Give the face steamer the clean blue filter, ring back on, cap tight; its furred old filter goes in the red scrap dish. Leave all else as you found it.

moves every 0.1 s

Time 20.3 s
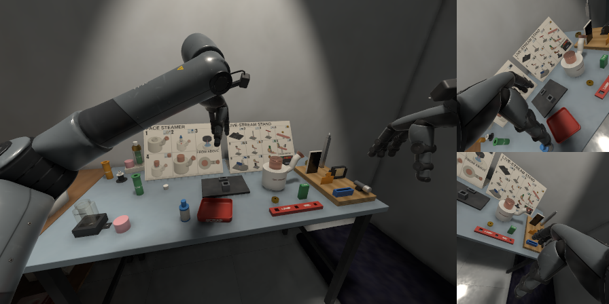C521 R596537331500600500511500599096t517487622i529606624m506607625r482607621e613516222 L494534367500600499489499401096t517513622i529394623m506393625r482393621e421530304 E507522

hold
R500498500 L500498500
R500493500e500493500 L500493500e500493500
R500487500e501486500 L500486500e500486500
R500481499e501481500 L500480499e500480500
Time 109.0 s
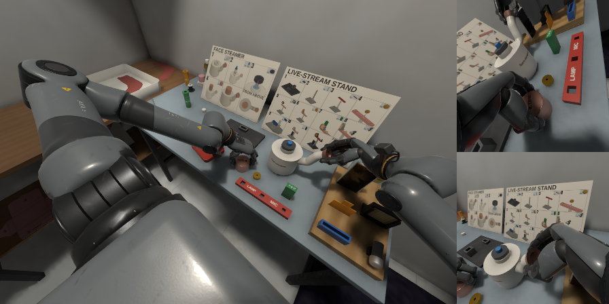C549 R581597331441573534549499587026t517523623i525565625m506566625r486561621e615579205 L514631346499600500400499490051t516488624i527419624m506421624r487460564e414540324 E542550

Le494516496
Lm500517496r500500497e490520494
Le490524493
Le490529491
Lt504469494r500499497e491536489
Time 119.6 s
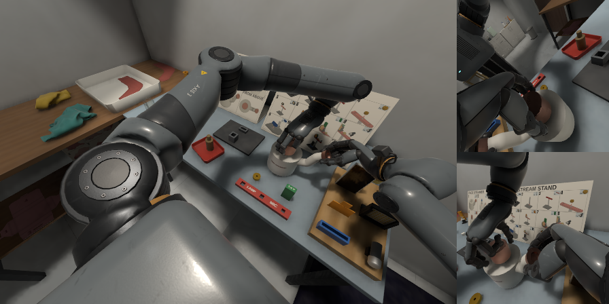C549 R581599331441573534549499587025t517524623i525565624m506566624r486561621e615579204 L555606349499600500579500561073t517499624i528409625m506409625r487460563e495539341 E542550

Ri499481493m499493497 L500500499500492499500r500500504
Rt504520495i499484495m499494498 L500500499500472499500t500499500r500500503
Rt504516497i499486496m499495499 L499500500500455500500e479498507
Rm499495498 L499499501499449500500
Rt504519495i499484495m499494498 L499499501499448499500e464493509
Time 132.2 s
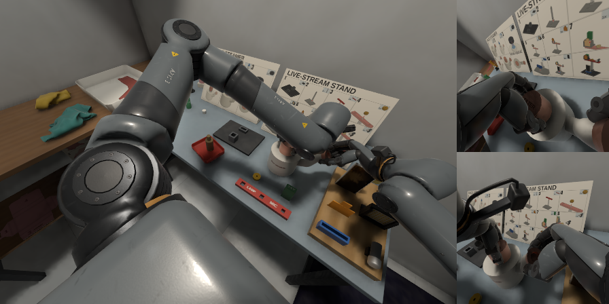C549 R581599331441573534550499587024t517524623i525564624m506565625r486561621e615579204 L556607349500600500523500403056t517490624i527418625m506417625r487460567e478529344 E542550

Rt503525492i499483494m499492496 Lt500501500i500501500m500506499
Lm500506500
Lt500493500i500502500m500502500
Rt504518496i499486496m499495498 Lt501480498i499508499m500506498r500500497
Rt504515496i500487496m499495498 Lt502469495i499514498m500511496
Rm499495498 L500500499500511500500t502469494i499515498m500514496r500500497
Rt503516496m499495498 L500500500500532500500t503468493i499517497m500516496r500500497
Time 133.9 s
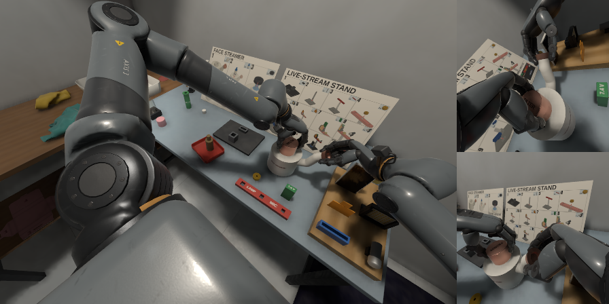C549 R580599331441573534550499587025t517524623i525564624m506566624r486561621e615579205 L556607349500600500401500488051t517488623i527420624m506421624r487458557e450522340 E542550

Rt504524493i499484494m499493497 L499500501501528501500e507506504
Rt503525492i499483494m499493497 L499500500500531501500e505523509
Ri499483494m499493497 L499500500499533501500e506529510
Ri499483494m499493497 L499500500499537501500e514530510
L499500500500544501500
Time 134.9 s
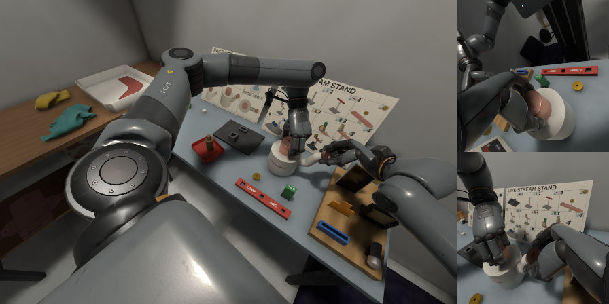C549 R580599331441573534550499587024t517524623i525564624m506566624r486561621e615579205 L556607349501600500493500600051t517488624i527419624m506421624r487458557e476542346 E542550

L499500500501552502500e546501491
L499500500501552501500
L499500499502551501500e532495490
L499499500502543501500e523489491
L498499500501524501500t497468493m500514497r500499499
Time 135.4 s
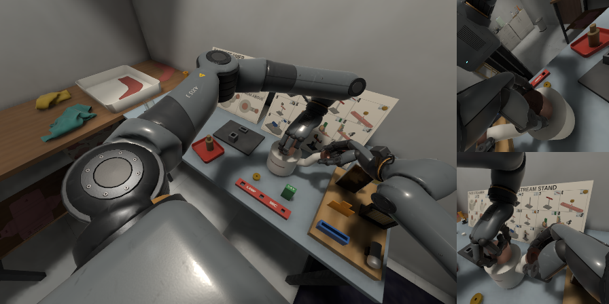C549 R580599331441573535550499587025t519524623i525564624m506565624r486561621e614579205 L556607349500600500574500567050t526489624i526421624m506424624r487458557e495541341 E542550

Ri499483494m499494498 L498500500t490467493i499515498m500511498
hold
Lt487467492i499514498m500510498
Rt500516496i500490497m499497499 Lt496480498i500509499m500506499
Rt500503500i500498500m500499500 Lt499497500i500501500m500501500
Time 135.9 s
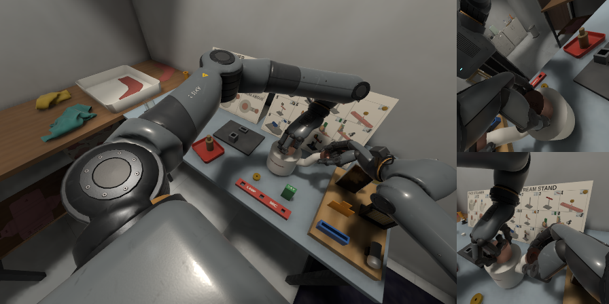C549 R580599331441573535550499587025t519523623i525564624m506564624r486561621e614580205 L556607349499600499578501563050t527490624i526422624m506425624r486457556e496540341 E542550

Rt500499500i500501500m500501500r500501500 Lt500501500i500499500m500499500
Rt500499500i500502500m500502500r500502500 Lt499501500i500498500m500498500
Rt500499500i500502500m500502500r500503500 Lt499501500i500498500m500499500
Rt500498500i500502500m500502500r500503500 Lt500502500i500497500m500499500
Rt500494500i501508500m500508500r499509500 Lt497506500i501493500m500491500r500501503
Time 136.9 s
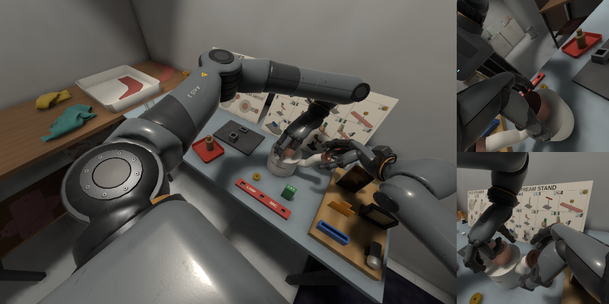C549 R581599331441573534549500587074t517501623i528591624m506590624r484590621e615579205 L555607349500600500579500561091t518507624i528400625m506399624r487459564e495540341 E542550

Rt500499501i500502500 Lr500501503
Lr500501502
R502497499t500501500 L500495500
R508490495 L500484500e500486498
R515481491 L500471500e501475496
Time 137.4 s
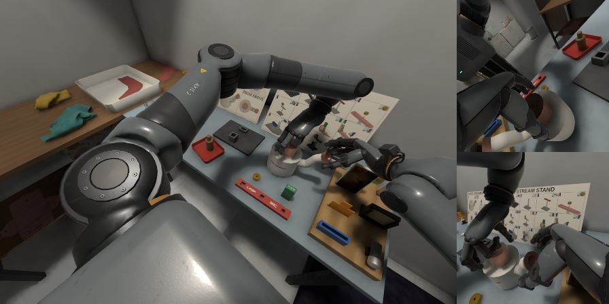C549 R583596329441573534549500587075t517501623i528592625m506592624r483592621e616577203 L556603349500600500579500561090t517506624i528400625m506400624r487460567e495537340 E542550

R522472486 L500458499e498475496
R525469485 L499453499e497478497
R522472487 L499458499e499475494
R516480491 L500470500e502477492
R508490496 L500485501e502488495
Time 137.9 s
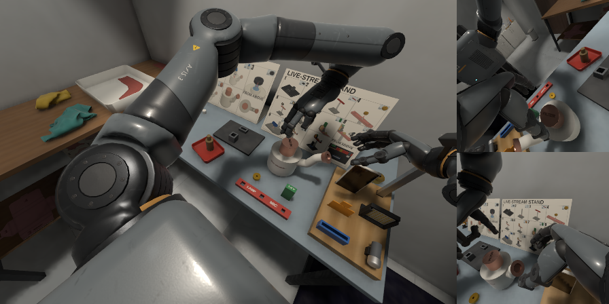C549 R593583324441573534549499587075t517501623i528592625m506592624r483592621e619567197 L556583349500600500579500561090t517506624i528400625m506400624r487460567e495524338 E542550

hold
hold
L500501500
hold
hold
R500501500
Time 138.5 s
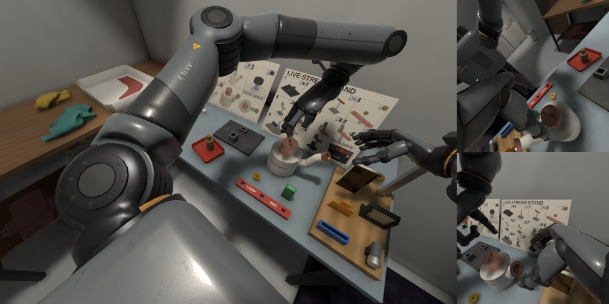C549 R594582323441573534549499587075t517501623i528592625m506592624r483593621e619566196 L556582349500600500579500561090t517506624i528400625m506400624r487460567e495523338 E542550

hold
R500501500
hold
hold
hold
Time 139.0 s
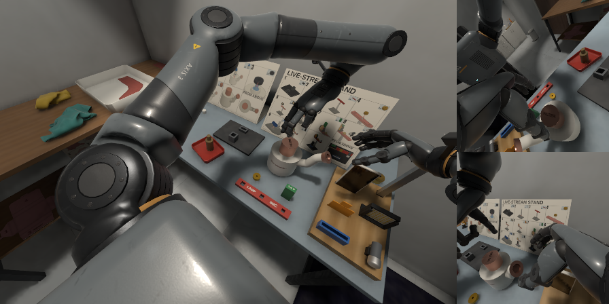C549 R594583323441573534549500587075t517501623i528592625m506592624r483593621e619566196 L556582349500600500579500561090t517506624i528400625m506400624r487460567e495523338 E542550

hold
hold
hold
hold
hold
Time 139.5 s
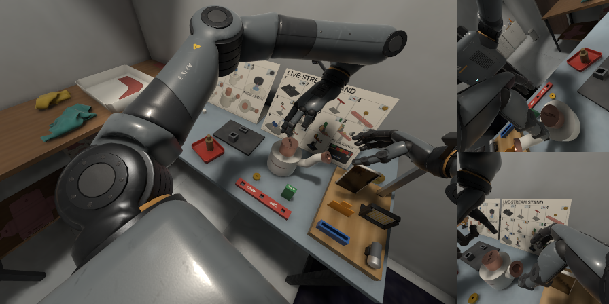C549 R594583323441573534549500587075t517501623i528592625m506592624r483593621e619566196 L556582349500600500579500561090t517506624i528400625m506400624r487460567e495523338 E542550

done
